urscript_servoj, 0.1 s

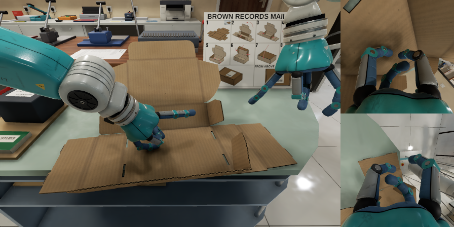R joints 70 46 -72 87 -92 102 100, 442 -254 870, -29 -21 -93, -70 71 6, 0, tips 0 -12 120, 39 0 123, 0 -17 87, -94 0 111. L joints 68 36 -94 96 -129 32 114, 452 26 763, 26 -51 -82, 92 38 6, 0, tips 0 12 119, 22 0 120, 0 17 87, -98 0 107. Torso joints 440. Base. Head 1 35. Camera 164 2 1049, 81 2 -58, 3 -100 0
servoj([1.2225, 0.8004, -1.2575, 1.5187, -1.6090, 1.7759, 1.7413]) # right
rq_move(255) # right
set_thumb([0.000, -0.012, 0.120]) # right
set_index([0.039, 0.000, 0.123]) # right
set_middle([0.000, -0.017, 0.087]) # right
set_ring([-0.094, 0.000, 0.111]) # right
servoj([1.1864, 0.6241, -1.6441, 1.6802, -2.2562, 0.5569, 1.9970]) # left
rq_move(255) # left
set_thumb([0.000, 0.012, 0.119]) # left
set_index([0.022, 0.000, 0.120]) # left
set_middle([0.000, 0.017, 0.087]) # left
set_ring([-0.098, 0.000, 0.107]) # left
set_torso([0.440])
set_base([0.000, 0.000, 0.0000])
set_head([0.0251, 0.6191])

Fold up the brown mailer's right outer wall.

servoj([1.3025, 0.6695, -1.3937, 1.2196, -1.6572, 1.7697, 1.4792]) # right
set_thumb([0.000, -0.013, 0.120]) # right
set_middle([0.000, -0.016, 0.087]) # right
set_ring([-0.097, 0.000, 0.107]) # right
servoj([1.1716, 0.6197, -1.6444, 1.6693, -2.2676, 0.5452, 1.9986]) # left
rq_move(254) # left
set_thumb([0.000, 0.013, 0.120]) # left
set_index([0.035, 0.000, 0.123]) # left
set_middle([0.000, 0.016, 0.088]) # left
set_ring([-0.098, 0.000, 0.106]) # left
set_torso([0.439])
